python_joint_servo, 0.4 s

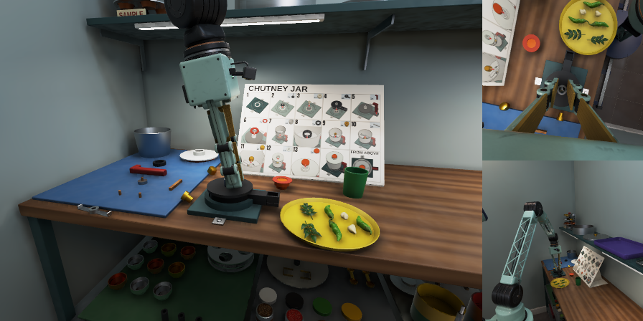R joints 14 36 101 -11 51 146, 719 -216 74, -17 -11 -98, -47 88 -2, 25. Torso joints 32. Camera 416 180 266, 55 -78 -30, -81 -58 1
arm.servo_j([0.236, 0.626, 1.771, -0.187, 0.894, 2.548])
arm.gripper.move(0.025)
torso.move(0.032)

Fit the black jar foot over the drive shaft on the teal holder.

arm.servo_j([0.237, 0.648, 1.779, -0.192, 0.870, 2.556])
arm.gripper.move(0.016)
torso.move(0.031)
